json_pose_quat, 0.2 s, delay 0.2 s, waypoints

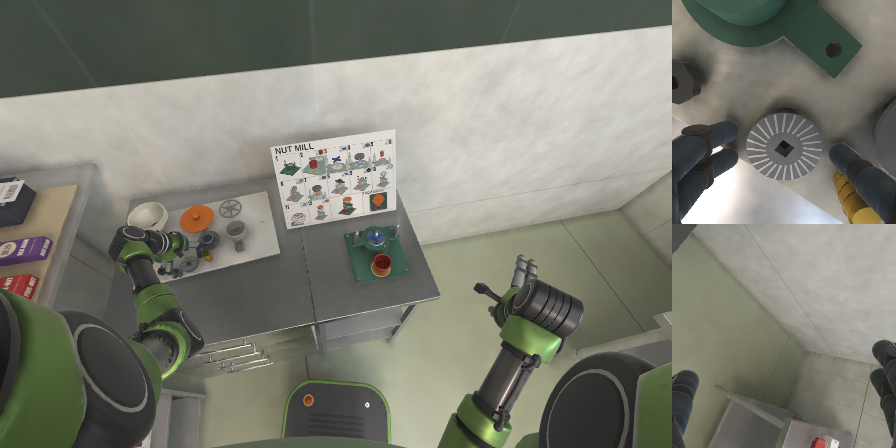R 388 -390 247, 69 -38 -62, 55 -30 78, 126, tips 0 -75 146, 12 74 147, -12 74 147. L 493 524 27, 0 0 -100, 79 -61 0, 68, tips 0 43 145, 12 -42 146, -12 -42 147. Base. Camera 103 6 918, 55 4 -84, 7 -100 0
{"right": {"position": [0.388, -0.390, 0.247], "rotation": [0.375, 0.775, 0.459, 0.221], "gripper": 0.126, "thumb": [0.000, -0.075, 0.146], "index": [0.012, 0.074, 0.147], "middle": [-0.012, 0.074, 0.147]}, "left": {"position": [0.493, 0.524, 0.027], "rotation": [0.000, -0.898, -0.440, 0.002], "gripper": 0.068, "thumb": [0.000, 0.043, 0.145], "index": [0.012, -0.042, 0.146], "middle": [-0.012, -0.042, 0.147]}, "base": [0.000, 0.000, 0.000]}

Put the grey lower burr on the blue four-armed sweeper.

{"left": {"position": [0.493, 0.524, 0.028], "rotation": [0.000, -0.901, -0.434, 0.001], "gripper": 0.057, "thumb": [0.000, 0.036, 0.145], "index": [0.012, -0.036, 0.146], "middle": [-0.012, -0.036, 0.147]}, "base": [0.000, 0.000, -0.001]}
